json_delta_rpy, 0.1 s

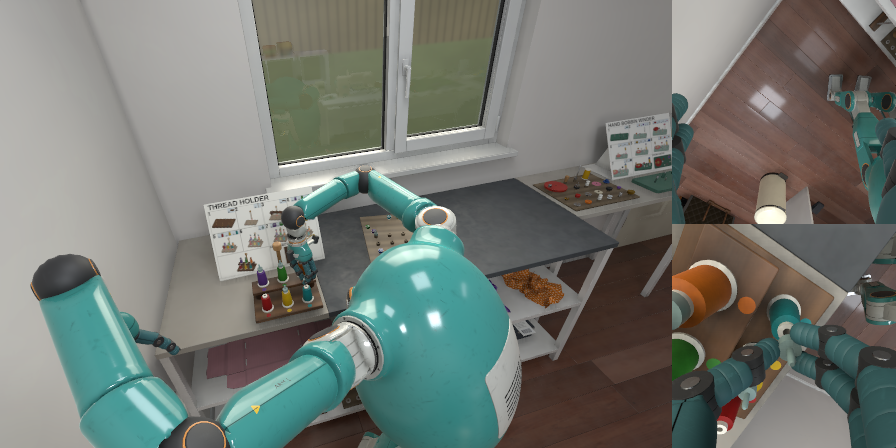R 425 -55 121, -5 0 -100, -100 6 5, 6, tips 0 -11 145, 12 12 146, -12 11 147. L 316 484 358, 0 0 -100, 0 -100 0, 126, tips 0 75 145, 12 -74 147, -12 -74 147. Base. Camera -195 528 892, 52 -65 -56, -80 -60 -6

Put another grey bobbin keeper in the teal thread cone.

{"right": {"position": {"x": -0.1, "y": 0.1, "z": -0.9}, "rotation": {"roll": -0.1, "pitch": 0.3, "yaw": 0.0}, "grip": 0.00}}
